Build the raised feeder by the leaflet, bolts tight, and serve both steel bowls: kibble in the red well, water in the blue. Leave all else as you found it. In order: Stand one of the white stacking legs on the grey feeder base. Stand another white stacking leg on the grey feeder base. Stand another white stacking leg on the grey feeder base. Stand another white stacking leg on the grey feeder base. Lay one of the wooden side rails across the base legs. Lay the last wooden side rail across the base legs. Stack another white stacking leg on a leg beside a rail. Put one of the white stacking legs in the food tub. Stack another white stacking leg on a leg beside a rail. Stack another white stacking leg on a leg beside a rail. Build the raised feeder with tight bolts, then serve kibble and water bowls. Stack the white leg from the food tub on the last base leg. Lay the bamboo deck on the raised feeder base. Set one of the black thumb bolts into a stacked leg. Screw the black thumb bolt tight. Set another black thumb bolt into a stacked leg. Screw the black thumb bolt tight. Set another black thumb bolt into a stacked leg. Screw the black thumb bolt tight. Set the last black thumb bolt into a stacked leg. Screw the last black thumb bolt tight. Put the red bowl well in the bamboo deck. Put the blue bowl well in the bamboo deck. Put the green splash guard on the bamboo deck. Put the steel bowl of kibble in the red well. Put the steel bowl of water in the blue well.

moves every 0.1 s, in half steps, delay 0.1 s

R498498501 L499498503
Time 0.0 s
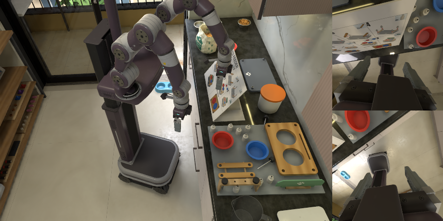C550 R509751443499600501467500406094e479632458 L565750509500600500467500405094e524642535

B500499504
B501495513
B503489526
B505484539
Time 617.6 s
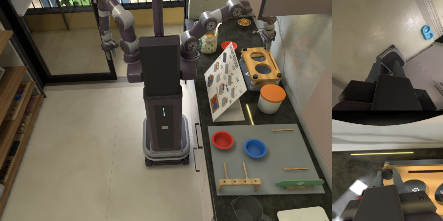C550 R664784626516599503508502400029e592700611 L389804638500600500574500567036e408682620

R496500503521612503500
R496500503522610504500
R496500503523610502500
R496500503521612501500
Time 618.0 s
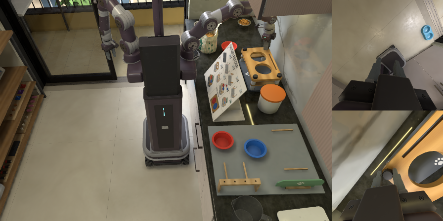C550 R664784626515599502432512427030e593700611 L389804638500600500574500567036e408682620

R496500503521612501500
R496500503520610501500
R496500503519612502500
R496500503519602502500
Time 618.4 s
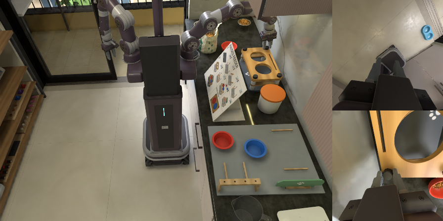C550 R664785626516599503401516501030e592700611 L389804638500600500574500567036e408682620

R496500503513562502500
hold
hold
R497498501500500500500
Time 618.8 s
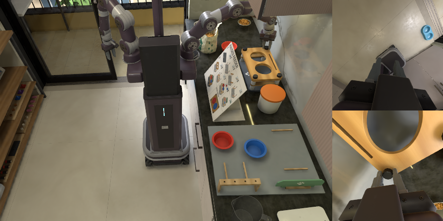C550 R664785626516599503413513548030e592699611 L388804638500600500574500567036e408682620

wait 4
R498498499500500500500
hold
hold
hold
R497498501500500500510
R497498501500500500508
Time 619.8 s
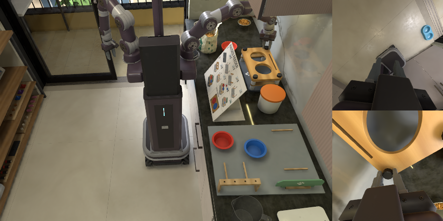C550 R664785626516599503414513549030e592699611 L388804638500600500574500567036e408682620

hold
hold
R498498499498486499500
R498498499492448498500
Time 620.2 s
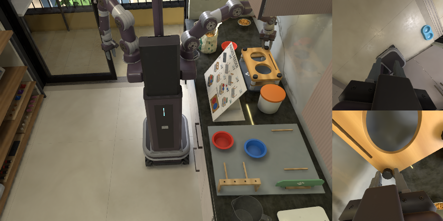C550 R664785626516599503413513548038e592699611 L388804638500600500574500567036e408682620

R497498501486414498500
R499498502483400498500
R498498499483398498500
R498498499484398497500
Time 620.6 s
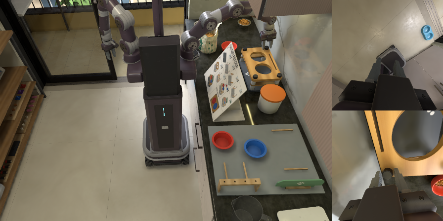C550 R664785626516599503402516488038e592700611 L388804638500600500574500567036e408682620

R498498499484398497500
R498498499482398496500
R498498499482398496500
R498498499482398496500
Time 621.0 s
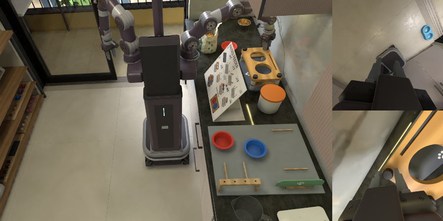C550 R664785626516599504438513423038e592700611 L388804638500600500574500567036e408682620

R498498499483398498500
R498498499483398498500
R498498499482398496500
R498496499482398496500
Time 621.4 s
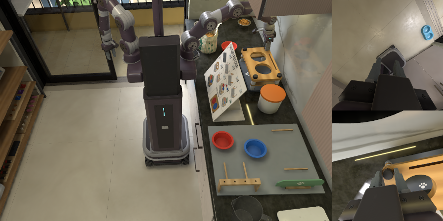C550 R664785626515599504508503400038e593700611 L389804638500600500574500567036e408682620

R497496501482398496500
R497498501484398497500
R498498499484398497500
R498498499482398496500
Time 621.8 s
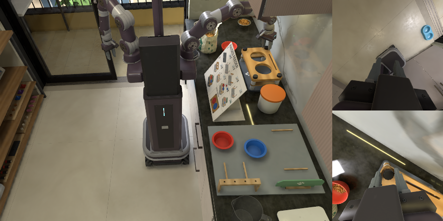C550 R664785626516599504574491433038e592700611 L388804638500600500574500567036e408682620

R498498499482398496500
R498498499482398496500
R498498499484410497500
R498498499490448497500
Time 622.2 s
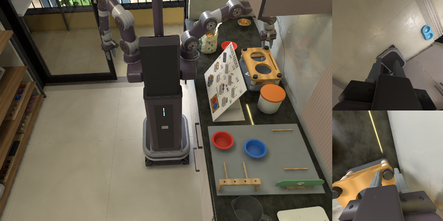C550 R664785626516599504599484502038e592700611 L388804638500600500574500567036e408682620

hold
R498498499500498500500
R498498499500500500463
hold
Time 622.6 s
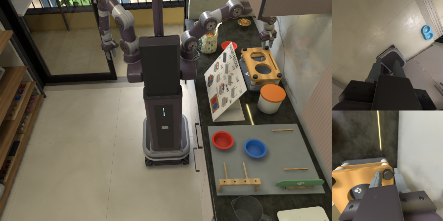C550 R664785626516599504597484518037e592700611 L388804638500600500574500567036e408682620

hold
hold
R498496499502512501500
R498496499508550502500
R498496499516586503500
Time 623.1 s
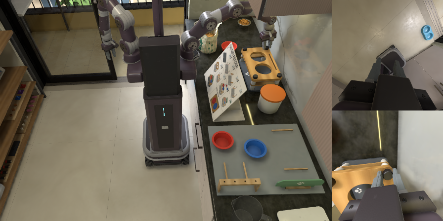C550 R664785626516599503598484514030e592700611 L388804638500600500574500567036e408682620

R498498499519600502500
R497498501518602504500
R496498500518602504500
R496498500518602504500
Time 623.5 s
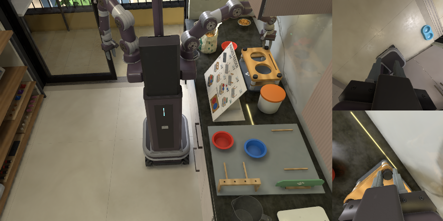C550 R664785626516599503585488448029e592700611 L388804638500600500574500567036e408682620

R496498500518602504500
R496500500520602505500
R496500500521602503500
R496500500521602503500
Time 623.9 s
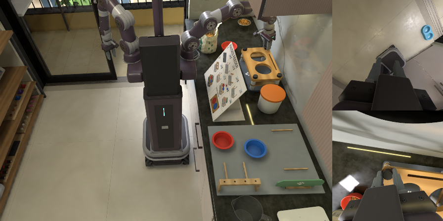C550 R664785626516599502527498404029e592700611 L389804638500600500574500567036e408682620

R495498502521602503500
R496498503521596503500
R498496499494462499500
hold
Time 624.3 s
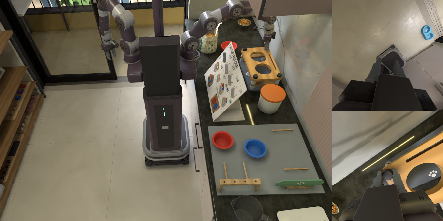C550 R664785626516599501457508410029e592700611 L389804638500600500574500567036e408682620

hold
hold
hold
R498498499505524498500
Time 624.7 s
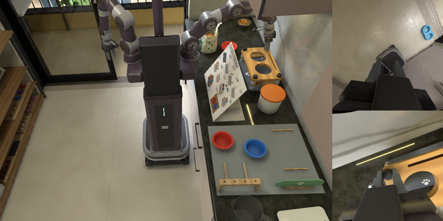C550 R664785626516599501487503401028e592700611 L389804638500600500574500567036e408682620

R498498499509548500500
R498498499509540500500
hold
hold
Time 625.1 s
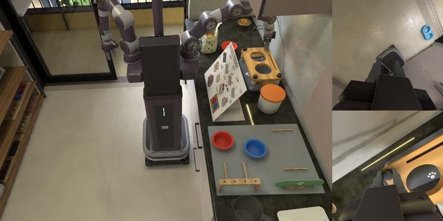C550 R664785626517599501466506406029e592700611 L389804638500600500574500567036e408682620

R498498499502504501512
hold
R498498499503504499500
hold
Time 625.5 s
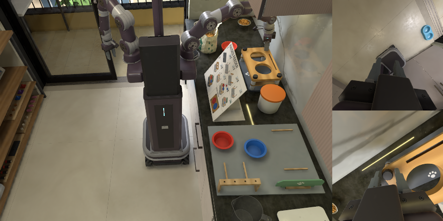C550 R664785626516599501465507407041e592700611 L389804638500600500574500567036e408682620

R496494500
R495476502
R488460503500498500509
R464456511500494500500
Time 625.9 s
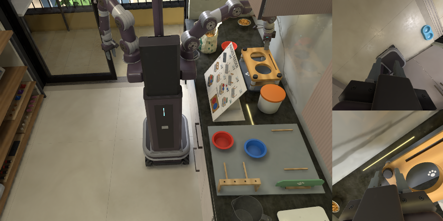C550 R664782626517599501464507407046e592699611 L389804638500600500574500567036e408682620

R437464521499488502500
R415474528499484502500
R407486531499480502500
R402496533499478502500
